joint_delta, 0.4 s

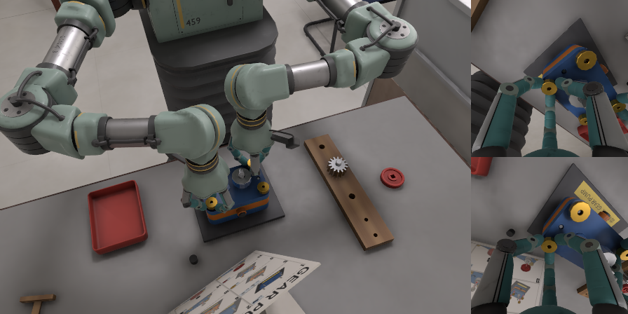R joints 84 31 -89 104 -130 108 122, 483 -125 93, 0 0 -100, -12 99 0, 22, tips 0 -19 145, 17 8 145, -16 10 145. L joints 84 14 -89 108 -133 111 46, 416 -7 93, 0 0 -100, 98 -20 0, 21, tips 0 19 145, 16 -10 146, -16 -8 145. Torso joints 326. Base. Camera 864 -162 763, -57 15 -80, 31 95 -5

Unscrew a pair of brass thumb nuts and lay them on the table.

R545498435500559431096484t500507497i489495495m511494495 L442497572498407605871484t500493498i488508494m512505494 B500500500
